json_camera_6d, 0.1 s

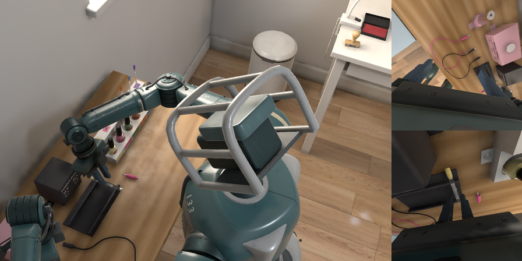R -278 145 1386, 27 69 67, 39 -71 58, 18. L -325 283 1022, -4 62 78, -42 -72 55, 110. Base. Camera 1234, 5 -62 -78
{"right": {"position": [-0.278, 0.145, 1.386], "rotation": [-0.880, -0.106, 0.462, 0.392, -0.712, 0.583], "gripper": 0.018}, "left": {"position": [-0.325, 0.283, 1.022], "rotation": [-0.905, 0.311, -0.289, -0.423, -0.720, 0.550], "gripper": 0.110}, "base": [0.000, 0.000, 0.000]}

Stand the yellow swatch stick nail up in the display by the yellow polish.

{"right": {"position": [-0.278, 0.152, 1.395], "rotation": [-0.883, -0.082, 0.463, 0.376, -0.715, 0.590], "gripper": 0.018}, "left": {"position": [-0.325, 0.283, 1.022], "rotation": [-0.905, 0.311, -0.289, -0.423, -0.720, 0.550], "gripper": 0.110}, "base": [0.000, 0.000, 0.000]}
